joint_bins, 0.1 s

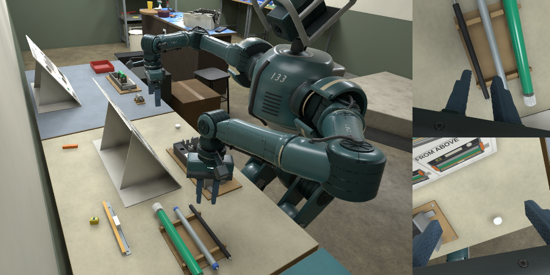R joints 102 73 -94 113 -84 96 -140, 398 -344 176, 0 0 -100, 0 -100 0, 110. L joints 105 52 -106 123 -91 85 -40, 388 211 130, 8 9 -99, 94 -35 4, 27. Torso joints 357. Base. Camera 614 715 657, -33 -78 -53, -93 36 5

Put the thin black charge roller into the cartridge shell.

126 131 127 128 126 125 124 255 122 121 129 125 128 123 153 62 128 128 128 128
